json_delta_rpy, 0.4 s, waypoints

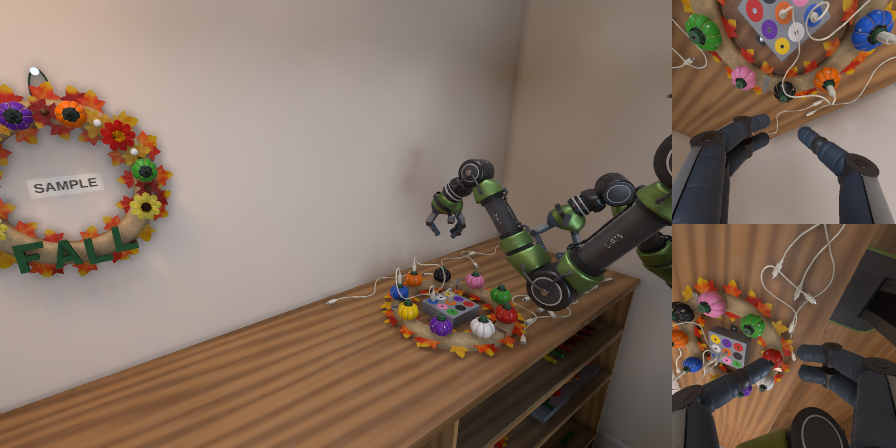R 380 58 206, 13 21 -97, -90 -38 -20, 26, tips 0 -22 130, 12 21 131, -12 21 131. L 626 224 246, 26 -31 -91, 70 71 -4, 30, tips 0 24 145, 12 -23 146, -12 -23 147. Base. Camera -93 1071 630, 81 -49 -31, -53 -85 -3

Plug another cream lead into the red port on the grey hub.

{"right": {"position": {"x": -25.8, "y": -25.9, "z": -144.6}, "rotation": {"roll": -11.5, "pitch": 5.4, "yaw": 9.9}, "thumb": {"thumb_x": 0.0, "thumb_y": -0.2, "thumb_z": -0.3}, "index": {"index_x": 0.0, "index_y": 0.3, "index_z": 0.0}, "middle": {"middle_x": 0.0, "middle_y": 0.1, "middle_z": -0.1}}, "left": {"position": {"x": -59.3, "y": 63.7, "z": -12.5}, "rotation": {"roll": 17.8, "pitch": -3.7, "yaw": 1.8}, "thumb": {"thumb_x": 0.0, "thumb_y": 0.8, "thumb_z": 0.1}, "index": {"index_x": 0.0, "index_y": -0.5, "index_z": 0.0}, "middle": {"middle_x": 0.0, "middle_y": 0.1, "middle_z": 0.0}}, "base": {"forward": 0.1, "left": -0.1, "turn_left": 0.0}}
